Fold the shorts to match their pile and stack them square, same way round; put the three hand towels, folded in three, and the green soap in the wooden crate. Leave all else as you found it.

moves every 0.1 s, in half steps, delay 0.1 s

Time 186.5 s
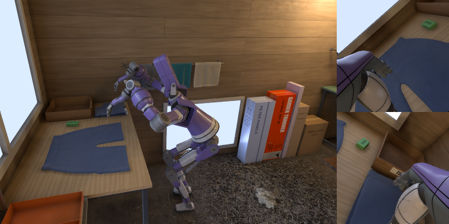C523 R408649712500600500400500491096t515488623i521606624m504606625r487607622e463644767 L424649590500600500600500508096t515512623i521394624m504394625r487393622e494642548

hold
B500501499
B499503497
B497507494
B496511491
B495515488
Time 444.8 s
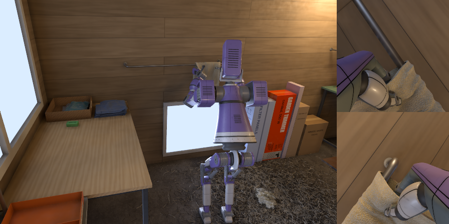C523 R627621824412500548548500588000t515537626i521552626m503552626r488547621e674661718 L580621811548500588588500452000t515464625i522449626m508452626r488453621e551668705

hold
hold
hold
hold
hold
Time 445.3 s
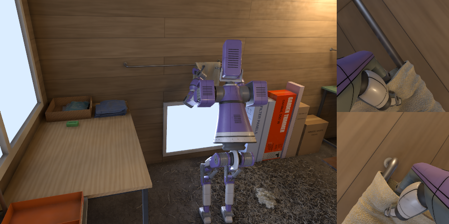C523 R627621824412500548548500588000t515537626i521552626m503551626r488547621e674661718 L580621811548500588588500452000t515464625i522449626m508452626r488453621e551668705

Rt505539481
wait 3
R503500490 L503500490498500499500
R507498481498500499500 L505498481
R509496475496500499500 L507496475496500499500
R510494472 L507496473
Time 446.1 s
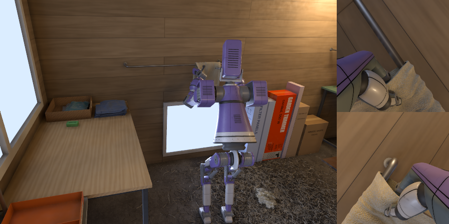C523 R628621822412501548548500588000t515537626i521552626m503552626r488547621e674662717 L580621809548500588588500452000t515464625i522449626m508452626r488453621e550669704

R510494470496500499500 L508494469496502499500
R511492468 L509492467e491502495
R509486465496500499500 L509488465496500499500
R510486463496500499500 L510484463
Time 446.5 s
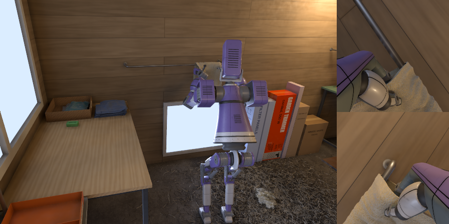C523 R630619816413503548549502587000t515537626i521552626m503552626r488547621e677666715 L582619802549502587587498451000t515464625i522449626m508452626r488453621e549670703

R512480464496500499500 L510478463496500499500
R512476464496500499500 L510476463496500499500
R510472463496500499500 L510472461496500499500
R510472461496500499500 L510470461494500498500e501484511
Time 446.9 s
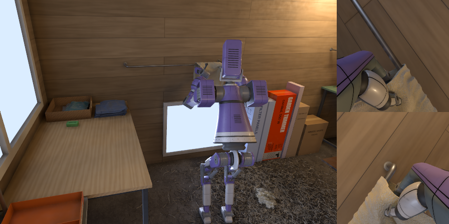C523 R632615808413505549549504587000t515537626i521552626m503552626r488547621e680667713 L584615794549504587587496452000t515464625i522449626m508452626r488453621e550670704

R512472462496498499500 L512472462e499480512
R512474462496498499500e523490500 L512476462496500499500e491478510
R511476459496500499500 L510478461496500499500e485474510
R511480459496500499500 L510480461496500499500e492480508
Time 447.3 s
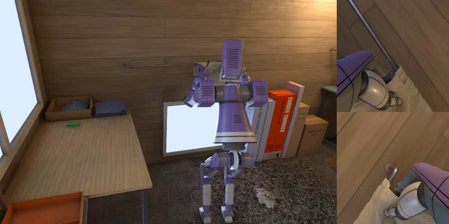C523 R635610799413507548549507587000t515537626i521552626m503552626r488547621e684666713 L587609785548507587587493452000t515464625i522449626m508452626r488453621e550666706

R510482461 L510482461e502486507
R512484464498498499500 L512484462498500499500e506490508
R509488465 L511486466
R509488467498500499500 L511488468498502499500
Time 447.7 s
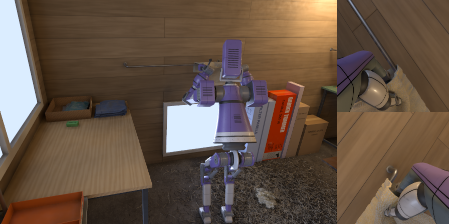C523 R637606791413508548549509587000t515537626i521552626m503552626r488547621e687665713 L589606777548508587587492452000t515464625i522449626m508452626r488453621e549662707

R508488469 L508488469
R508490471498500499500 L508490471498500499500e496482507
R507494475 L507492475e488476507
R505494481 L505494481498500499500e488480505
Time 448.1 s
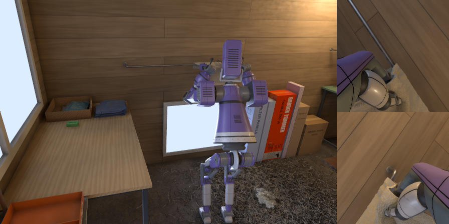C523 R639603784413509548549510587000t515537626i521552626m503552626r488547621e689665712 L591603770549509587587491452000t515464625i522449626m508452626r488453621e550660709

R503496488 L503496488
hold
R500500500499500498500
hold
